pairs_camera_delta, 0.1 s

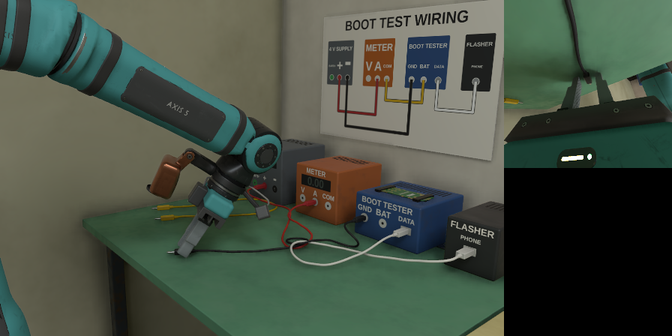R -123 143 868, -56 82 10, 14 21 -97, 27. Camera 344, 0 -98 -22

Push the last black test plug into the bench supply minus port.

position x=+1 y=+0 z=+1 rotation rx=+0.0 ry=+0.1 rz=-0.4 grip=-27
